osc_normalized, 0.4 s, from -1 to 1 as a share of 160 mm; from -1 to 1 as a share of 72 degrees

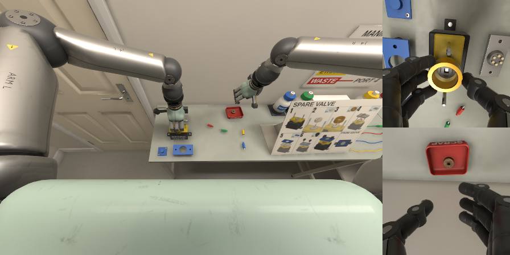R 597 -276 169, 36 -3 -93, -9 99 -6, 35, tips 0 -27 145, 23 25 146, 0 26 147, -23 25 146. L 463 67 115, -3 1 -100, 100 1 -3, 41, tips 0 28 144, 23 -23 145, 0 -30 147, -23 -19 146. Base. Head 0 60. Camera 123 -1 679, 50 0 -87, 0 -100 0

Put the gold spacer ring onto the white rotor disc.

[0.000, 0.000, 0.000, 0.000, 0.000, 0.000, 0.44, 0.000, 0.000, 0.000, 0.000, 0.000, 0.000, 0.000, 0.000, 0.000, 0.000, 0.000, 0.000, 0.010, -0.007, -0.053, 0.000, 0.000, 0.000, 0.59, 0.000, 0.000, 0.000, 0.000, 0.000, 0.000, 0.000, 0.000, 0.000, 0.000, 0.000, 0.000, 0.000, 0.000, 0.000, 0.000, 0.000]
